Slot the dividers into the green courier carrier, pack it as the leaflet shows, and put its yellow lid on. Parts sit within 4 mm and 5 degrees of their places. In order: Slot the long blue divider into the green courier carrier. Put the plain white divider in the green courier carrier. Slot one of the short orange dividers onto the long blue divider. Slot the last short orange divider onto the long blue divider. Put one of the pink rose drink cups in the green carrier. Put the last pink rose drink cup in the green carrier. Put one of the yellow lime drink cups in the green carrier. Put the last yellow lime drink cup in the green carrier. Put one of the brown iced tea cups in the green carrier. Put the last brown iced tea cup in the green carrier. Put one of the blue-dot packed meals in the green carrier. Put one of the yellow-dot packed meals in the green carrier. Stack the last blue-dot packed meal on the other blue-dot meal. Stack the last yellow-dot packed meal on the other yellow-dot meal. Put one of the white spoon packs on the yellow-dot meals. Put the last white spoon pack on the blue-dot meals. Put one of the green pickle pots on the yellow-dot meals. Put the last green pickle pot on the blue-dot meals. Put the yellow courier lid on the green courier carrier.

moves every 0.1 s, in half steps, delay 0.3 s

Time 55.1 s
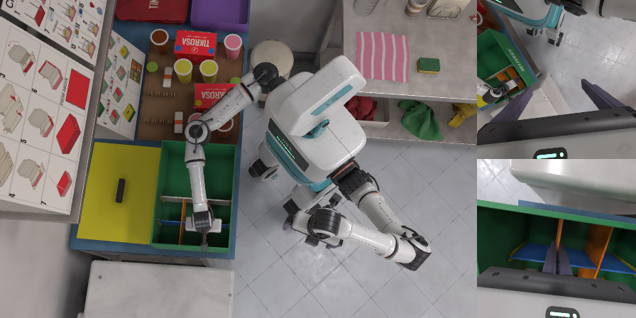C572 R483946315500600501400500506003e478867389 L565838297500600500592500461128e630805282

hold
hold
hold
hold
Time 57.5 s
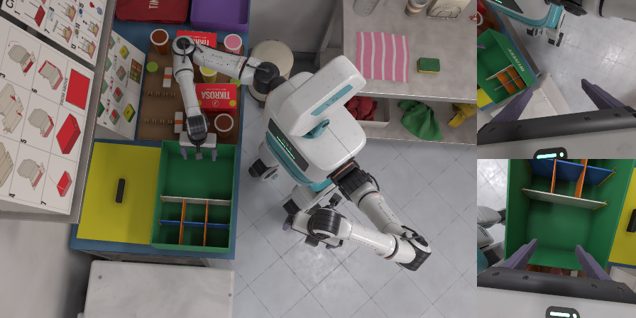C572 R477914388499599488400499506100e468853470 L565838297500600500592500461128e630805282

R484494611496500499500
R483502608496500499500
R488516593498500499500
R495530573498500499500e583504548 Le498500499
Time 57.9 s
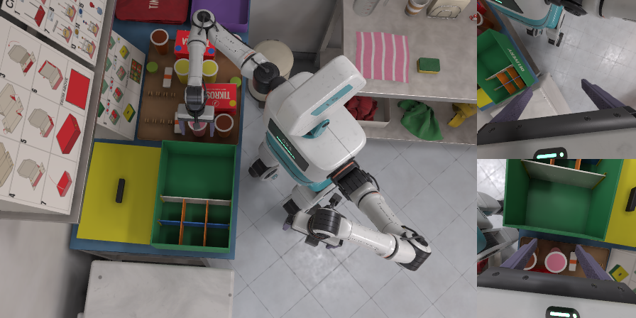C572 R475912409499599485400499506100e481853490 L565838297500600500592500461128e630805282

R502534541
R505528515
R505518504
hold
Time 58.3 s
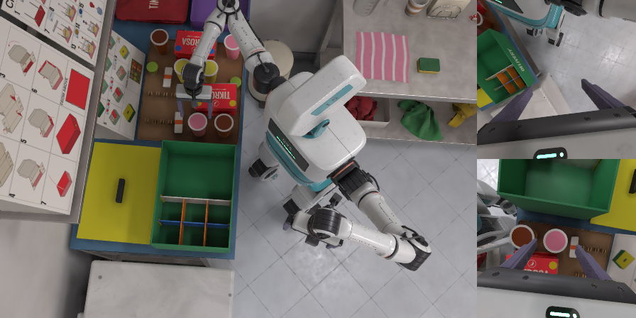C572 R473916427499598482400500506100e504852506 L565838297500600500592500461128e630805282

hold
hold
R499520496499502502500
R499540491
R501550492
